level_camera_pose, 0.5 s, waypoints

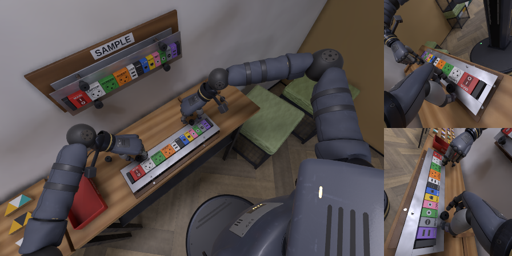R -12 644 390, 1 100 0, -96 1 -28, 19, tips 15 23 124, 15 71 125, 6 44 65, -10 42 58, -22 41 53. L -216 646 227, 0 100 0, -98 0 -18, 20, tips 16 -23 125, 15 -70 126, 7 -44 65, -10 -42 58, -22 -41 53. Base. Camera 711, -1 88 48, 100 2 0
R497661348501600500404501472019t500500500i500500500m500500500r500500500l500500500 L446661307500600500402500482020t500500500i500500500m500500500r500500500l500500500 B500500500

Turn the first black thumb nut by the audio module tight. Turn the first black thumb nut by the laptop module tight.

R497661348500600500464500407021t500499500m500500508r500499507l500499505 L446661307500600500455500411021t499500500i500499500m500500508r500501507l501502506
